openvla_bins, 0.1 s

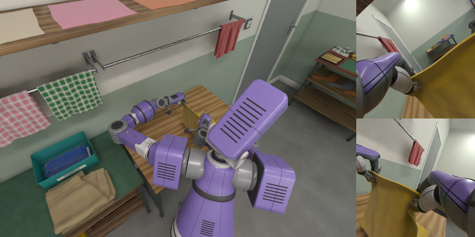R 145 8 1094, -4 2 100, 47 -88 4, 0, tips 17 48 121, 22 57 126, 4 54 124, -12 49 122. L 45 -103 1186, 43 30 85, -68 73 9, 0, tips 15 -42 124, 22 -51 126, 3 -49 126, -13 -47 122. Base. Camera 1052, 2 -66 -75

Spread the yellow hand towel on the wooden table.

128 128 128 128 128 128 0 128 128 128 128 128 128 128 128 128 128 128 128 128 128 128 128 128 128 0 128 128 128 128 128 128 128 128 128 128 128 128 123 132 128
